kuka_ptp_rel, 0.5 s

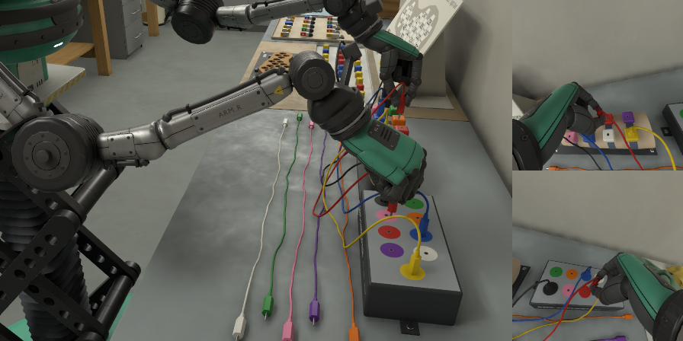R joints 43 14 -16 77 14 -72 36, 668 -193 131, 12 25 -96, 95 -31 3, 0, tips 15 38 123, 16 58 125, 7 45 63, -10 42 56, -22 42 51. L joints 59 11 -35 62 19 -68 50, 708 105 162, 12 -27 -96, -95 -31 -4, 0, tips 16 -36 124, 16 -57 125, 7 -45 63, -10 -44 56, -22 -42 51. Torso joints 310. Base. Camera 555 -814 508, -12 86 -49, 99 14 1

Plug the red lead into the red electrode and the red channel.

R: PTP_REL {A1 -0.97, A2 -0.22, A3 -0.18, A4 -1.52, A5 -0.33, A6 2.40, A7 -0.06}
R: GRIP(0.3)
L: PTP_REL {A1 0.27, A2 -0.37, A3 0.09, A4 -2.23, A5 0.07, A6 1.67, A7 -0.68}
L: GRIP(0.3)
L: SET_thumb({thumb_x -3.0, thumb_y 15.6, thumb_z 9.3})
L: SET_index({index_x -4.0, index_y -15.8, index_z 9.7})
